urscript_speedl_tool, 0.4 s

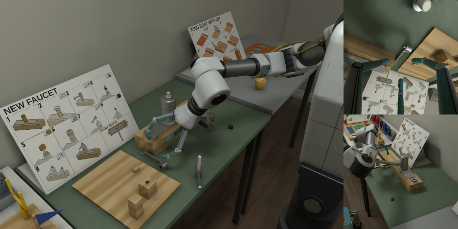R -37 624 746, -52 83 19, -59 -20 -78, 74, tips 0 -44 200, 38 22 200, -38 22 200. Base. Camera 718, 0 56 83, 100 0 0

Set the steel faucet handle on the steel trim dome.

speedl(in_tool([-0.004, 0.004, 0.041, 0.19, 0.56, 0.02]), a=5)
rq_move(200)
set_thumb([0.000, 0.043, 0.000])
set_index([-0.037, -0.020, 0.000])
set_middle([0.038, -0.022, 0.000])
set_base([0.000, 0.000, 0.000])
